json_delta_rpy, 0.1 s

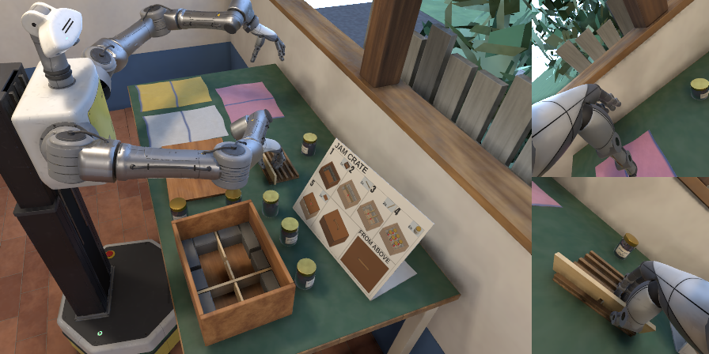R 652 100 44, 0 0 -100, 97 22 0, 28, tips 15 28 134, 25 73 136, 7 72 136, -11 73 131. L 710 461 302, 0 0 -100, -100 -9 0, 104, tips 9 10 133, 25 -112 135, 6 -113 135, -11 -113 131. Base. Camera 405 -1022 1046, 15 72 -68, 98 -19 2

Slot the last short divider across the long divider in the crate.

{"right": {"grip": 0.23, "thumb": {"thumb_x": 0.9, "thumb_y": 3.8, "thumb_z": 0.0}, "index": {"index_x": 0.0, "index_y": -5.0, "index_z": -1.0}, "middle": {"middle_x": 0.0, "middle_y": -4.0, "middle_z": -1.0}, "ring": {"ring_x": 0.0, "ring_y": -3.0, "ring_z": 0.0}}}
